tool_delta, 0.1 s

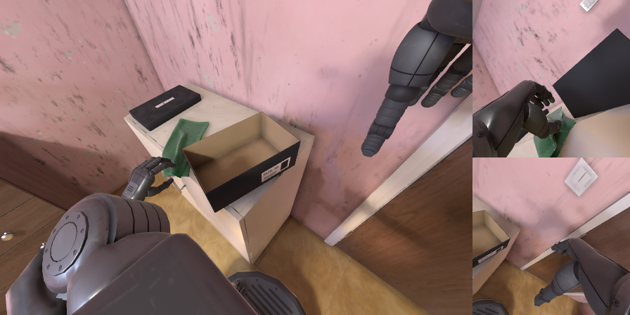R 166 141 167, 0 100 0, 68 0 73, 96, tips 15 -12 123, 21 106 124, 4 106 125, -13 107 122, -28 104 102. L -258 425 317, 41 56 72, -27 83 -49, 40, tips 14 -19 124, 21 -74 125, 4 -75 125, -12 -75 121, -28 -77 109. Camera 484, -8 76 65, 99 11 0

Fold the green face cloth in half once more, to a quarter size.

R500500500500500500500 L496504502502499500501t500500500i500499500m500500500r500500500l500500500
